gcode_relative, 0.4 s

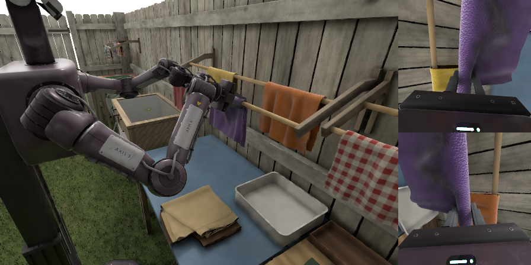R 689 -163 547, 91 -2 -42, 42 -1 91, 28. L 691 27 546, 90 -1 -43, -43 1 -90, 26. Base. Camera 150 -789 811, 43 79 -44, 87 -49 -1

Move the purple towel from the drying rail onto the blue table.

T1 G91 G1 X-4.9 Y-0.5 Z1.8 A0.0 B0.2 C0.5 S22.8
T2 G91 G1 X-4.4 Y-0.1 Z2.7 A0.0 B-0.2 C0.0 S21.1
